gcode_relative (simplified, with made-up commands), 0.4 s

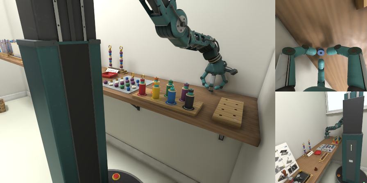R 314 522 12, 0 7 -100, -85 -52 -4, 32, tips 0 -23 137, 22 12 137, -21 12 137. Base. Camera 373 -322 278, -49 80 -36, 85 53 3

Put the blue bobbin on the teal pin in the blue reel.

G91 G1 X0.3 Y-0.2 Z-11.1 A0.0 B0.0 C0.0 S18.5
M100 (thumb) 0.0 3.4 0.1
M100 (index) -5.5 -3.6 0.1
M100 (middle) 5.6 -2.6 0.1
